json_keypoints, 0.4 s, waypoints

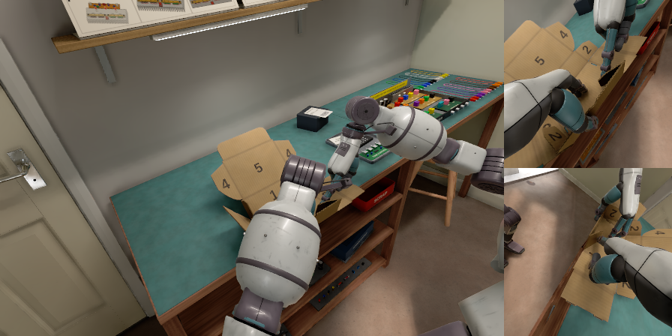R 614 -111 834, 1 -18 -98, -2 98 -18, 0, tips 34 100 109, 37 181 115, 7 50 81. L 580 114 833, -13 7 -99, -89 44 14, 76, tips 27 -34 153, 30 -130 153, 6 -130 155. Base. Camera 159 499 1431, 72 -42 -56, -57 -82 -11
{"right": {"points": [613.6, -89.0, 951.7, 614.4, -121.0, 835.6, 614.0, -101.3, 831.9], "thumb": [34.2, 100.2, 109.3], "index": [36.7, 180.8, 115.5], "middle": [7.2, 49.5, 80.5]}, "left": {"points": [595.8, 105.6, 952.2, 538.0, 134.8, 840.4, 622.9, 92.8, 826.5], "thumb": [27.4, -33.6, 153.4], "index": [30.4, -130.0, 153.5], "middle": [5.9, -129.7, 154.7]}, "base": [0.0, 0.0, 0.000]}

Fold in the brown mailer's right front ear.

{"right": {"points": [612.5, -88.0, 951.9, 613.5, -119.6, 835.7, 613.1, -99.9, 832.1], "thumb": [35.0, 99.9, 109.6], "index": [38.7, 181.8, 114.5], "middle": [7.2, 49.6, 80.4]}, "left": {"points": [597.5, 107.0, 943.0, 541.5, 134.4, 832.8, 612.6, 99.0, 817.6], "thumb": [27.2, -33.9, 153.3], "index": [30.3, -129.2, 153.6], "middle": [6.6, -120.7, 156.7]}, "base": [0.1, 0.0, 0.000]}
